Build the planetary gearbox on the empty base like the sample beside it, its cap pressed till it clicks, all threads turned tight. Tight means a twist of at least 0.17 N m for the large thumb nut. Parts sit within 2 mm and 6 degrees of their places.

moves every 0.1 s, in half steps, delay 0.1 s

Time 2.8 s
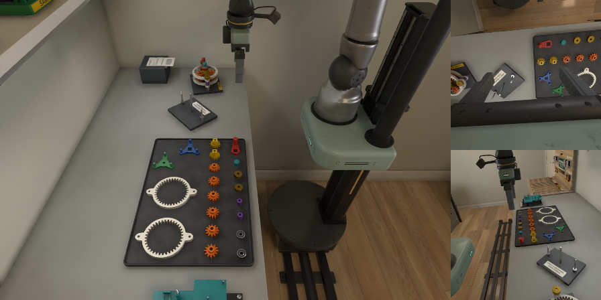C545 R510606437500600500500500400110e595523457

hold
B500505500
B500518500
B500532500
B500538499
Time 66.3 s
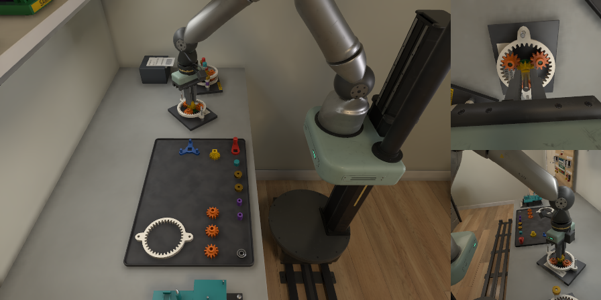C545 R469655466500600500425500434013e540544446

hold
hold
R500504500500504500500
R500508500500506500510
R500506500500504500508
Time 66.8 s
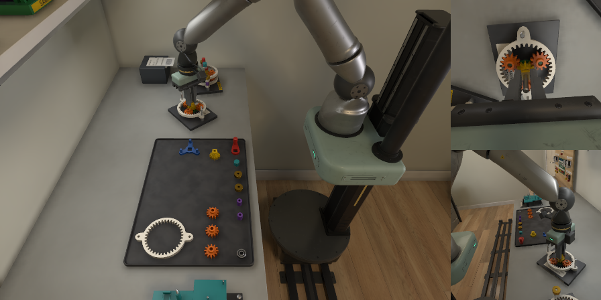C545 R469656466500600500423500436013e540544446

hold
R500500500
R500498500
R500482500
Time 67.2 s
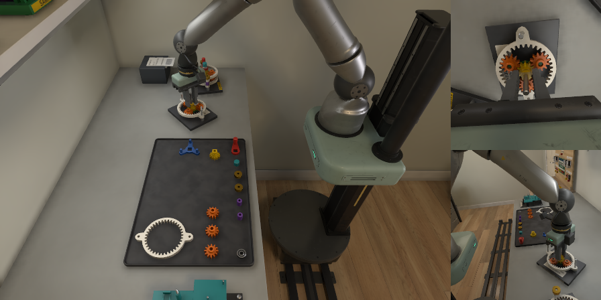C545 R469656466500600500423500437021e540544446

R500462500500500500503
R500438498
R500424494500502500500
R503442472500512500500
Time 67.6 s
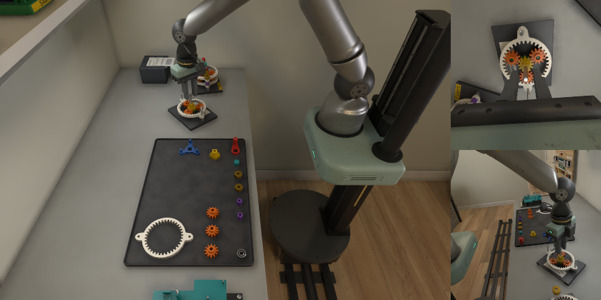C545 R469643466499600500422500437024e546540445

R504470448500524500500
R502492432500532500500
R505504426498536498500
R503514422498536498500
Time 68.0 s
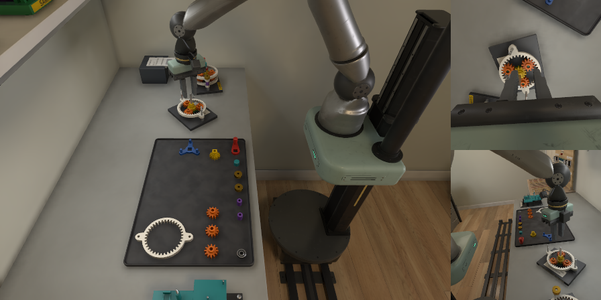C545 R470640452500600500410500456024e549538439

R503522422500536500500
R505534422500536500500
R505544422500536500500
R503552424500534500500
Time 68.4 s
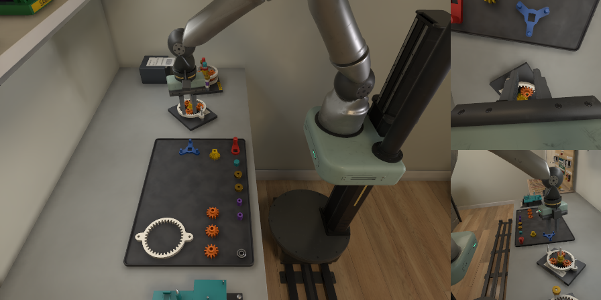C545 R471647434500600500401500483024e547540430

R505556430500532500500
R504552452500522500500
R501540476500510502500
R500522492
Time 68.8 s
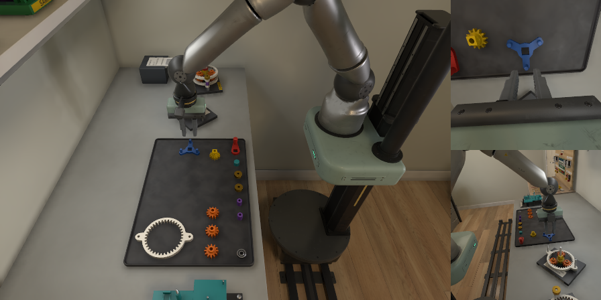C545 R471658423500600500400500500024e543544423

hold
R500498502500500500500
hold
R500502500500500500497
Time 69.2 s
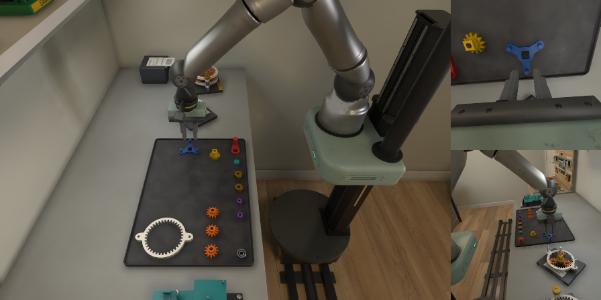C545 R472659423500600500400500501024e543544423

R498516500
R498530500
R498536500
R500534500
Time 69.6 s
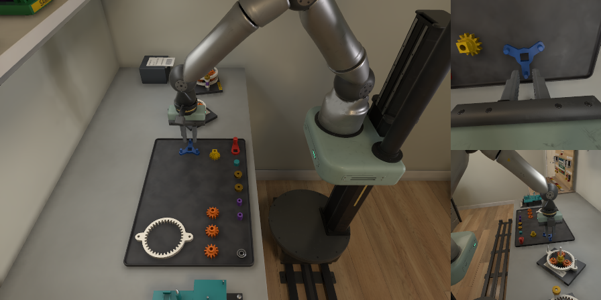C545 R471665423500600500400500500021e540547422

R500520500
hold
R500500500
R500500500500500500479
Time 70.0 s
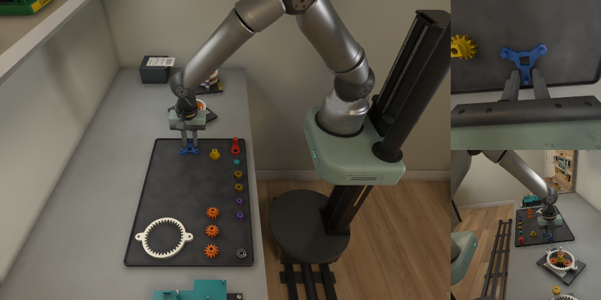C545 R471667423500600500400500500021e539548422

hold
hold
hold
R500496500
R500482500
